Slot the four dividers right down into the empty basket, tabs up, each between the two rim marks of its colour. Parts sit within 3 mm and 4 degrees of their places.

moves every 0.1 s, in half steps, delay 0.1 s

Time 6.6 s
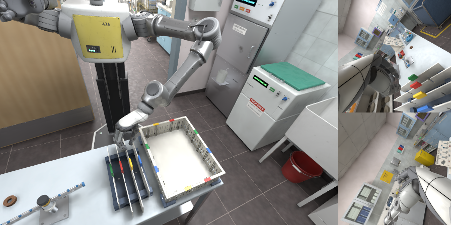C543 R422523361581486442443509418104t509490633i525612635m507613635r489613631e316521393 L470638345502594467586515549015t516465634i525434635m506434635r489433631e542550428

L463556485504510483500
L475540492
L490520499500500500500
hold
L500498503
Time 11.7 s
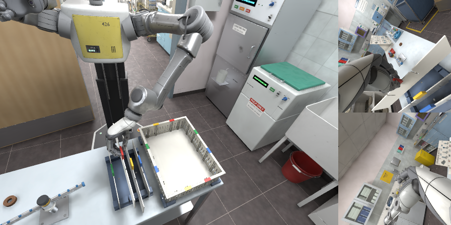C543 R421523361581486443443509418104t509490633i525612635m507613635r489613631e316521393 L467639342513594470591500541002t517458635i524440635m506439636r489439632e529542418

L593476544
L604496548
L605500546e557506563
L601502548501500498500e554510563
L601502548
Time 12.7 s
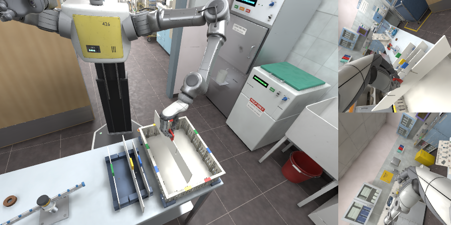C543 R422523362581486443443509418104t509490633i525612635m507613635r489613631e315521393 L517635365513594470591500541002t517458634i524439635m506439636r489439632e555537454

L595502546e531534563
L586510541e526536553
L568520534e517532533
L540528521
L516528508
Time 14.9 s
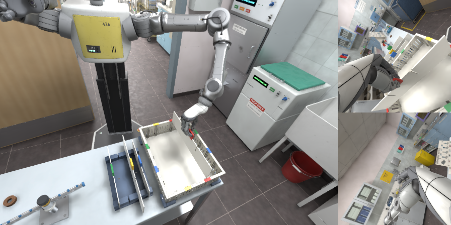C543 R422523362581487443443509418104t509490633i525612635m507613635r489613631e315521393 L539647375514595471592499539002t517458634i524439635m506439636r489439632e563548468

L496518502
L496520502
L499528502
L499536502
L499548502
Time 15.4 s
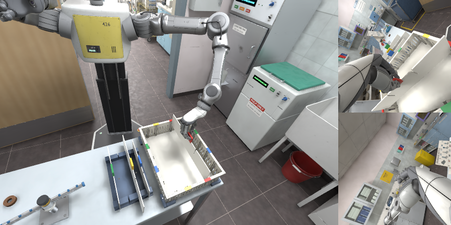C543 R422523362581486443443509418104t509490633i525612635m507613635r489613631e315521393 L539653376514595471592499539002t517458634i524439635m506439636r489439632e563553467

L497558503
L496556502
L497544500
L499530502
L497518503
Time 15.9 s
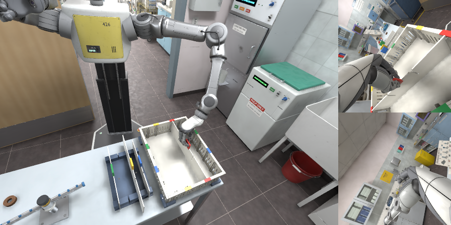C543 R422523361581487443443509418104t509490633i525612635m507613635r489613631e315521393 L539667375514595471592499539002t517458634i524439635m506439636r489438632e564562464

L497510503
L496506502
L497502500
hold
hold
Lt500498499i500505498m500501499
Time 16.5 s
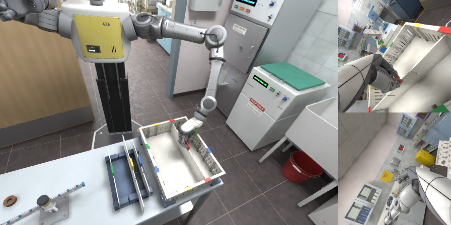C543 R422523362581486443443509418104t509490633i525612635m507613635r489613631e315521393 L539669375514595471592499539002t517458634i524439635m506439636r489438632e564565463

Lt500501500i500501500m500501500
Li500499500m500499500r500499500
L499498504r500498500
L497480503t500499500i500499500m500498500
L497460503500504500500t500500499i500499500r500498500
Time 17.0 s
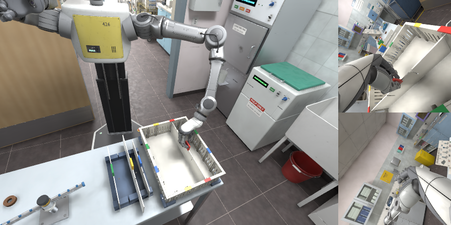C543 R422523362581487443443509418104t509490633i525612635m507613635r489613631e315521393 L539669375514595471592499539006t517460635i525438635m506438636r489438631e564565463

L496438499502516501500t499504500i500495500m500495500r500495500
L494430498504530501500t499506499i500493500m500496499r500496500
L490438494506546500500t499505500i500495500
L482452490507558501500t500502500i500499501
L474466484507564501500e469492425
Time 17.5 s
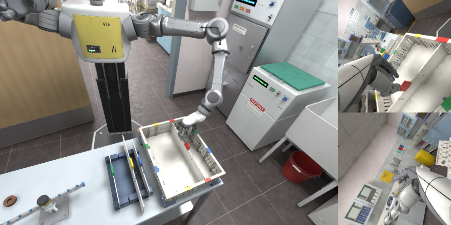C543 R422523362581486443443509418104t509490633i525612635m507613635r489613631e315521393 L538656375508595470598498521017t516465634i525431635m506433635r489433631e562557461

L467474480508566499500i500502500m500501500
L463482479510566498500i500502500
L458488478510566498500
L457494477508566496500i500501500
L457496477507566495500
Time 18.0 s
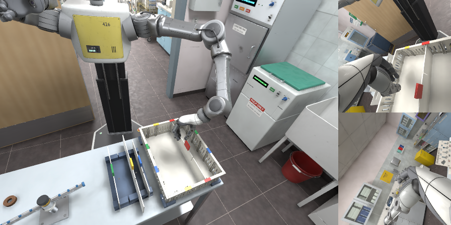C543 R422523361581487442443509418104t509490633i525612635m507613635r489613631e315521393 L530651370492597477593499464016t516466634i525433636m506434635r489433632e554556442

L455496476507566495500
L455496476507566495500
L455498476505566494500e426532420
L455498476505566494500
L454496477504566493500
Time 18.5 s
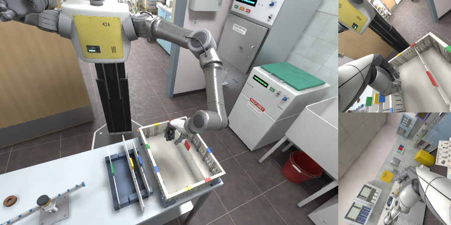C543 R422523361581486442443509418104t509490633i525612635m507613635r489613631e316521393 L520650364486598488559499419015t516466634i525434636m506434635r489433632e538561423

L454496477504566493500
L454496477502566491500
L456498478502566491500
L456496478501566493500
L454498480499566492500
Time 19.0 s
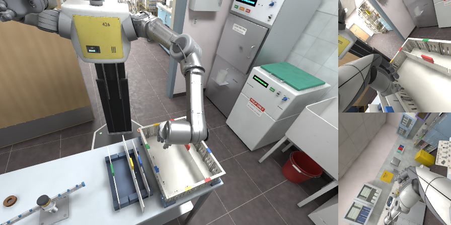C543 R421523361581486442443509418104t509490633i525612635m507613635r489613631e316521393 L509650358488599499504499400015t516466634i525434636m506434635r489433632e520563409

L454496480499566492500
L456496481499566492500
L457496480498564493500
L457498480495564493500
L459498481495564493500
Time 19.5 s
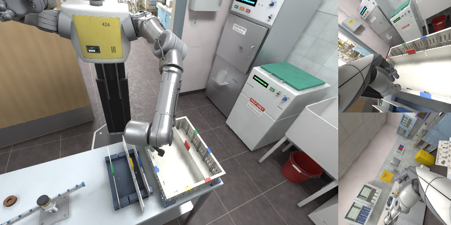C543 R421523361581486443443509418104t509490633i525612635m507613635r489613631e316521393 L498650352495600503448500414015t516466634i525434636m506434635r489433632e504559401

L459496481494564495500
L459498481495560496500
L460502482495550496500
L466510485497532497500
L475516489498514499500
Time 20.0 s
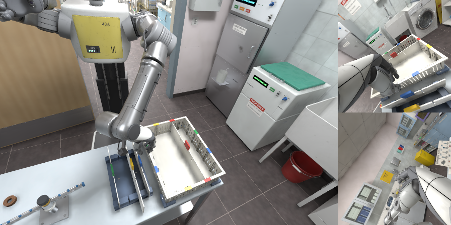C543 R421523362581486443443509418104t509490633i525612635m507613635r489613631e315521393 L488650347500600501412500453015t516466634i525434636m506434635r489433632e494552399

L487512494
L496504499499500502500
hold
hold
hold
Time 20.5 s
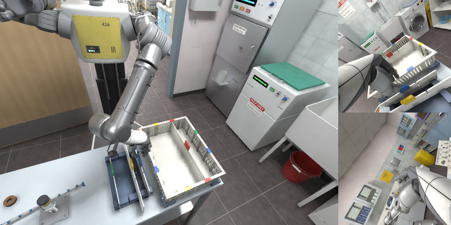C543 R421523361581486443443510418104t509490633i525612635m507613635r489613631e315521393 L484653344500600500409500459015t516466634i525434636m506434635r489433632e491554398

hold
hold
L502516501
L500534500
L500544500
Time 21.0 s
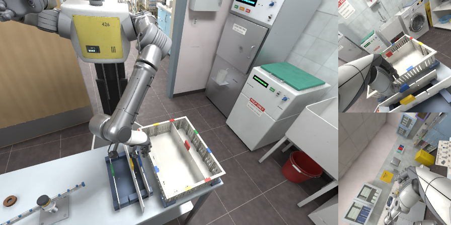C543 R421523361581486443443509418104t509490633i525612635m507613635r489613631e315521393 L484655344500600500409500459015t516466634i525434636m506434635r489433632e491554398

L500542500e494552495
L500536500e500552497
L500530503e501546498
L503524503
L502522504
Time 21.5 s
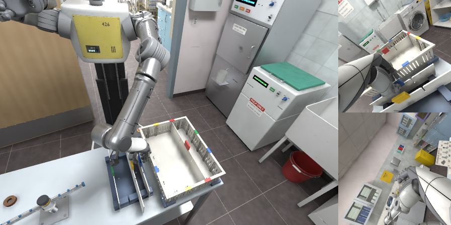C543 R421523361581486443443510418104t509490633i525612635m507613635r489613631e315521393 L484665344500600500409500458015t516466634i525434636m506434635r489433632e490565397

L500512503
hold
hold
hold
Lt502488499i499513496m500507500r500507500
hold
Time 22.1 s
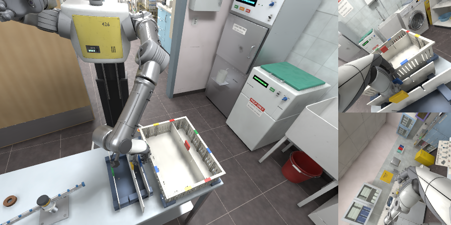C543 R421523361581486443443509418104t509490633i525612635m507613635r489613631e315521393 L484667344500600500409500459015t516465634i525434635m506434635r489433632e490568397

Li499512496
Lt502487497i498513495m500503500
Lt504481494i498514494m500504499
Lt505475490i497515493m500505498
Lt506472488m500506497
Lt506470487m500507497
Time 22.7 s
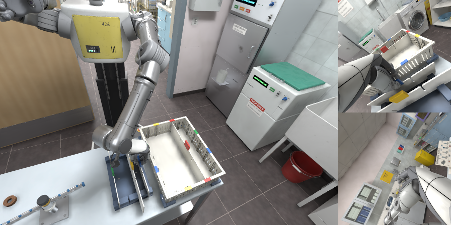C543 R421523361581486443443509418104t509490633i525612635m507613635r489613631e315521393 L484667344500600500409500458003t517460635i525442634m507440636r489439632e490568397

Lt507468485m500508496r500500499
hold
hold
L500478503
L500454503
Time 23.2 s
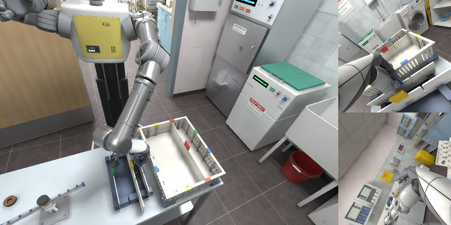C543 R421523361581486443443509418104t509490633i525612635m507613635r489613631e315521393 L484667344500600500409500459002t517458635i524440634m508439636r489438631e490568397

L502426501
L502406504
L503390505500502500500
L509386505500508500500
L525404505501530498500
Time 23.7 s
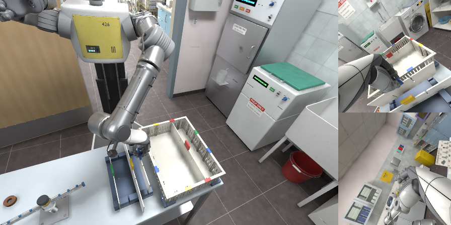C543 R421523361581486443443509418104t509490633i525612635m507613635r489613631e315521393 L484648344500600499409500459002t517458634i524440634m508439636r489438631e494553399

L542430509501550498500
L558462512500562500500
L569480514502564501500
L574492515503564500500e565462541
L574498515501564498500e565468544
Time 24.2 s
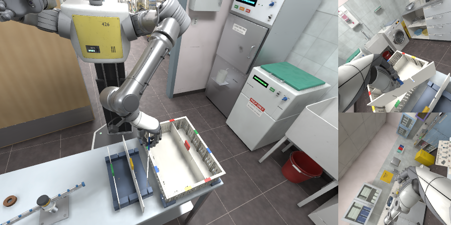C543 R421523361581486443443509418104t509490633i525612635m507613635r489613631e315521393 L495633345500600500400500500002t517458634i524440634m508439636r489438631e507535407

L571498515500564500500e568474549
L569498514500562500500
L569498514500562500500e586500562
L571500515500564500500e597514571
L574500515499564502500
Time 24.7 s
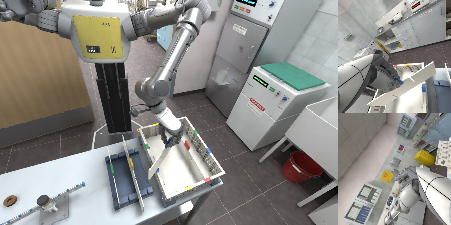C543 R421523361581486443443509418104t509490633i525612635m507613635r489613631e315521393 L513633348501600501416500554002t517458634i524440634m508439636r489438631e526528421

L574502515499562502500
L568506512499556502500
L559514513500548500500
L540524508500530500500
L522530505
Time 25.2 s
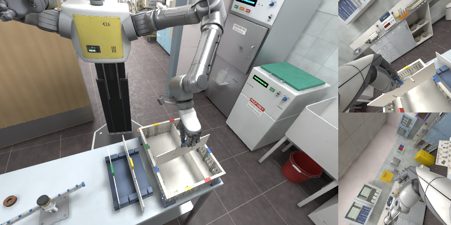C543 R422523362581486443443509418104t509490633i525612635m507613635r489613631e315521393 L530635351500600501454500589002t517458634i524440634m508439636r489438631e545532439

L506520502
L499506502
L496498502497500500500
hold
hold
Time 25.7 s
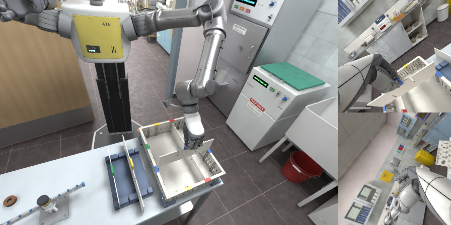C543 R422523361581486443443509418104t509490633i525612635m507613635r489613631e316521393 L533640352500600500459500591002t517458634i524440634m508439636r489438631e547535440

hold
hold
hold
L497498500
hold
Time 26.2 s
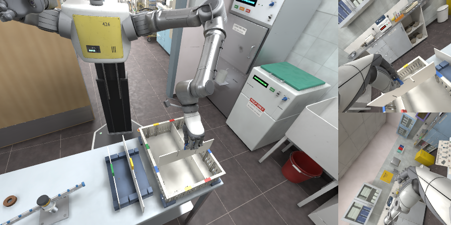C543 R422523361581486443443509418104t509490633i525612635m507613635r489613631e316521393 L534640352500600500459500591002t517458634i524440634m508439636r489438631e547535440

hold
L497496503
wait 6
L497502503
L497508503498500499500
L497512503
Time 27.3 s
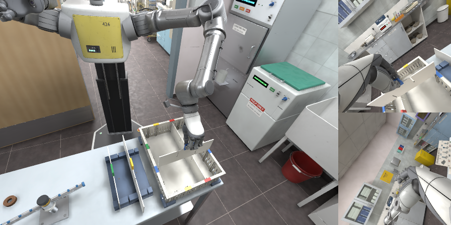C543 R422523362581486443443509418104t509490633i525612635m507613635r489613631e315521393 L533640352500600500459500591002t517458634i524440634m508439636r489438631e547535440

L496512502498500499500
L496514502
L497516503e491510482
L497518503
L499518502
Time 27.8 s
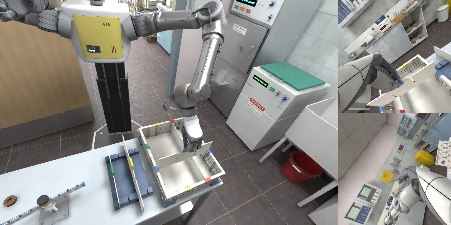C543 R422523362581486443443509418104t509490633i525612635m507613635r489613631e315521393 L533644352501600499459501591002t517458634i524440634m508439636r489438631e546537438

L499520502
L497522503
L497528503
L497536503
L497550503
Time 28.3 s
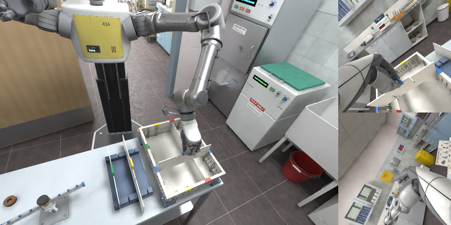C543 R422523362581486443443509418104t509490633i525612635m507613635r489613631e316521393 L533651351501600499459501591002t517458634i524440634m508439636r489438631e546541436

L499558502
L499556502
L499546504
L497530503
L497518503
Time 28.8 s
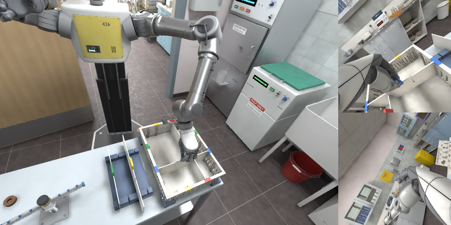C543 R422523361581487443443509418104t509490633i525612635m507613635r489613631e315521393 L533665352501600499459501591002t517458634i524440634m508439636r489438631e545550431

L497510503
L499508502
L499504502
hold
hold
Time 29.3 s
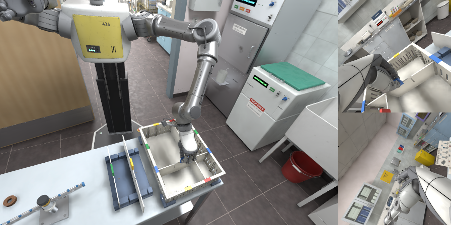C543 R421523362581486443443509418104t509490633i525612635m507613635r489613631e316521393 L533667352501600499459502591002t517458634i524440634m508439636r489438631e545553430

Lt501496499i499507497m499502499r500501500
Lt500499500i500502499m500501500
Lt500499500i500499500m501500500r500499500
L499498504t500499499m500499500
L499482504i500499500m500499500r500498500
L497462503500498500500t500500499i500499500m500499500r500498500e496474502
L493438502499488502500t500502500i500497500m500497500r500496500e496458507
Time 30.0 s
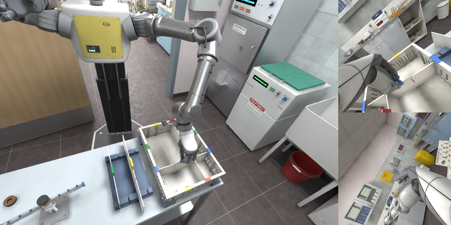C543 R422523361581487443443509418104t509490633i525612635m507613635r489613631e315521393 L533666351501600499459501591007t517461635i525438634m508438636r489437631e545552431

L487422500497478503500t499506499i500494500m500494499r500495500e495456506
L469426497496460507500t499505500i500495501m499496499r500497500e487466494
L448442493494448510500r500499500e474480475
L428468489492440509500i500500501r500501500e458496454
L419486487492438509500t500499500i500502500m499501500e445508438
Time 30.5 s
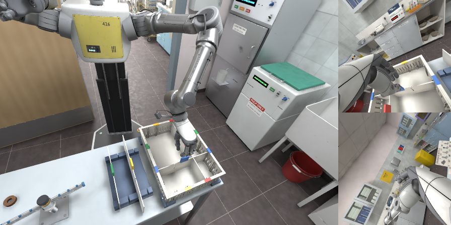C543 R422523362581486443443509418104t509490633i525612635m507613635r489613631e315521393 L526650350496600494433502574017t516466634i525432635m507433635r489432631e543543431

L415496486491438508500t500499500
L412498486489438507500
L412500489489438504500
L412500489489438504500
L414500488487438503500
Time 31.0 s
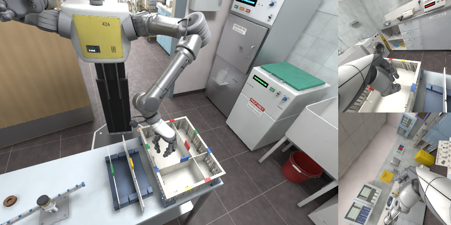C543 R421523361581486442443509418104t509490633i525612635m507613635r489613631e316521393 L505649346496598482404501528015t516465634i525434635m506434635r489433631e528546416

L414500488486438501500
L414500488487440500500
L414502488487442500500
L421506489488448498500
L432510490491456498500
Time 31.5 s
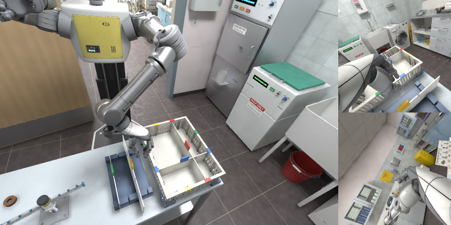C543 R421523361581486442443510418104t509490633i525612635m507613635r489613631e316521393 L483649342508596472403500474015t516465634i525434635m506434635r489433631e506555402

L453518494493474499500
L473524498497490500500
L492516501
hold
hold
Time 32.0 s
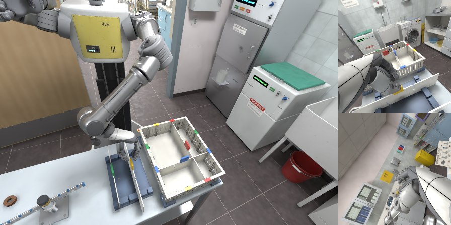C543 R421523361581486443443510418104t509490633i525612635m507613635r489613631e316521393 L475653340514595471409500459015t516465634i525434635m506434635r489433631e493563398

hold
hold
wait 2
L503498503
L505498504
hold
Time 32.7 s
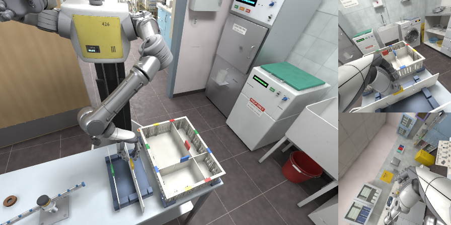C543 R421523361581486443443510418104t509490633i525612635m507613635r489613631e315521393 L475653340513595471409500459015t516465634i525434635m506434635r489433631e493563398

hold
hold
L500514503
L500528503
L500536503
L502532501
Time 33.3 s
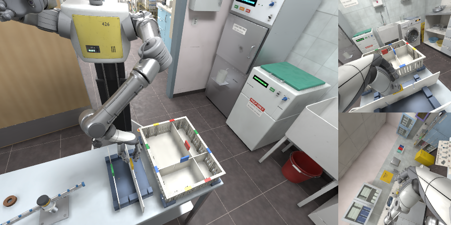C543 R421523361581486443443510418104t509490633i525612635m507613635r489613631e315521393 L475657340513595471409500459015t516465634i525434635m506434635r489433631e493565398

L500528503
L500524503
L500522503
L500522503
L502520504
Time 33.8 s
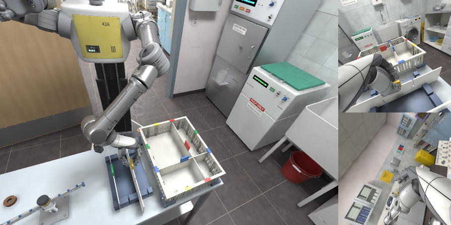C543 R421523361581486443443510418104t509490633i525612635m507613635r489613631e316521393 L475665340513595471409500459015t516465634i525434635m506434635r489433631e491570397

L502518504
L502510501
hold
L500498503
hold
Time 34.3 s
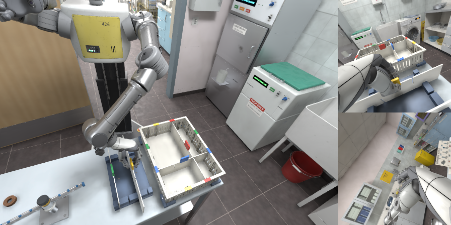C543 R421523361581486443443510418104t509490633i525612635m507613635r489613631e316521393 L475668340513595471409500459015t516465634i525434635m506434635r489433631e490573397

hold
hold
Lt502489499i499513497m500507500r500506500
hold
Li499512496
Lt502487497i498515493
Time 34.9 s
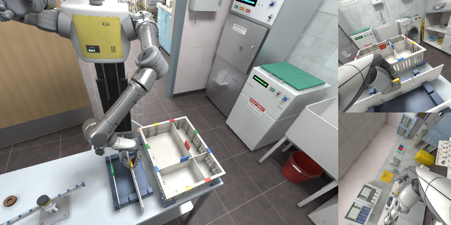C543 R421523361581486443443510418104t509490633i525612635m507613635r489613631e315521393 L475668340513595471409500459005t517461635i524441635m506439636r489439631e490573397

Lt504480494m501504499
Lt505474491i497515493m501505498
L503498503498500499500t506469487
Lt507467485i496515493m499506497
Lt507465483i497515493m498507496
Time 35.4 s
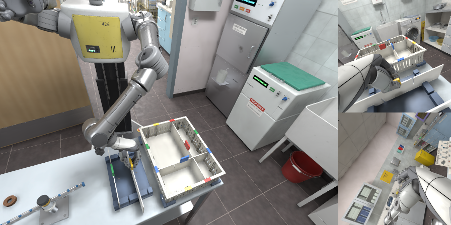C543 R421523361581486443443510418104t509490633i525612635m507613635r489613631e315521393 L475668340514594470409500459002t517459635i525441634m508440636r489439631e490573397

L500498503
hold
hold
L500478503
L500456503
L500426503
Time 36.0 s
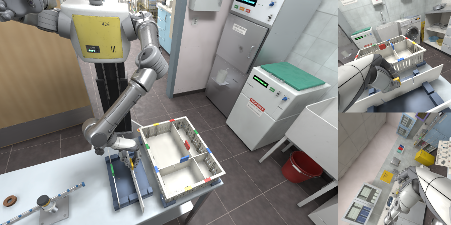C543 R421523361581486443443510418104t509490633i525612635m507613635r489613631e315521393 L475667340514594470409500459002t517457634i526439635m506439636r489438632e490573397

L502408504
L503390503500496500500
L505390507502490501500
L508414506502472501500
L512444507500450500500
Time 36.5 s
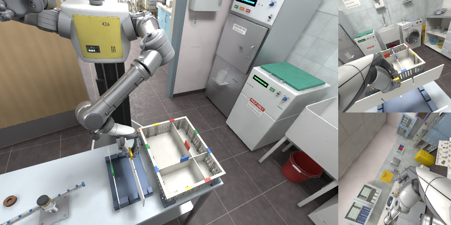C543 R421523362581486443443509418104t509490633i525612635m507613635r489613631e315521393 L475644341514594470410500457002t517457634i526439635m506439636r489438632e495557399

L518468510500438500500
L521476512500436500500e477514494
L526484516500436500500e480510496
L527486517500438500500e483512496
L529492519500438500500e488524495
